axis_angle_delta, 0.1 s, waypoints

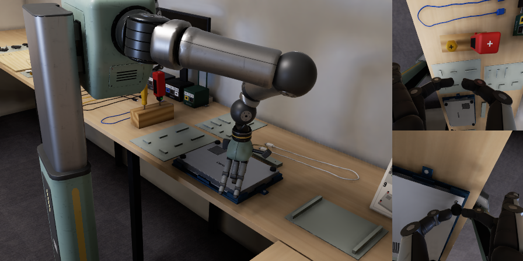R 360 -254 850, 0 -1 -100, -81 -59 1, 16, tips 0 -19 129, 23 94 137, 0 14 130, -23 97 134. L 357 377 1037, 0 0 -100, 100 0 0, 12, tips 0 16 129, 23 -103 129, 0 -14 130, -23 -103 129. Base. Camera -326 -1130 1532, 47 78 -42, 86 -50 2

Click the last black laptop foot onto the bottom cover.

right position: 0.2 0.1 -2.0; gripper: 1.3; thumb: 0.0 0.1 -0.1; index: 0.0 0.5 -0.4; middle: 0.0 -0.2 -0.1; ring: 0.0 0.2 -0.1
left position: 0.0 0.0 0.0; rotation: 0.15 -0.21 -0.97 0.2; gripper: 1.4; thumb: 0.0 0.0 0.0; index: 0.0 0.0 0.0; middle: 0.0 0.0 0.0; ring: 0.0 0.0 0.0
base: 0.0 0.0 0.0
